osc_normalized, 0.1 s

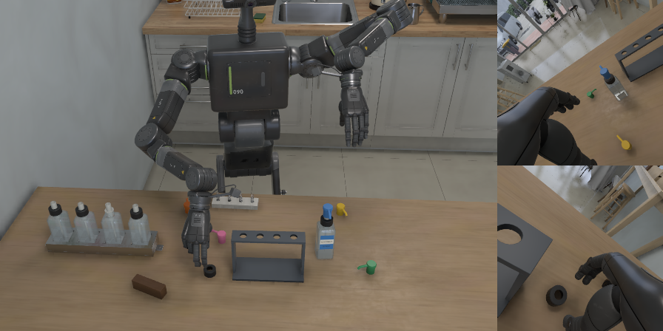R 648 -175 943, -1 0 -100, 98 -19 -1, 56, tips 15 11 124, 24 83 125, 6 83 125, -10 40 66, -21 39 59. L 408 277 1186, 0 0 -100, -100 0 0, 96, tips 15 12 123, 21 -106 124, 4 -106 125, -13 -107 122, -28 -104 102. Base. Camera 1732 -91 2014, -82 4 -57, 6 100 -2

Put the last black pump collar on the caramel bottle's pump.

[0.008, 0.026, -0.043, 0.006, 0.002, 0.012, -0.17, 0.000, 0.000, 0.000, 0.000, 0.000, 0.000, 0.000, 0.000, 0.000, 0.000, 0.000, 0.000, 0.000, 0.000, 0.000, 0.000, 0.000, 0.000, 0.000, 0.000, 0.000, -1.00, 0.000, 0.000, 0.000, 0.000, 0.000, 0.000, 0.000, 0.000, 0.000, 0.000, 0.000, 0.000, 0.000, 0.000, 0.000, 0.000, 0.000, 0.000]
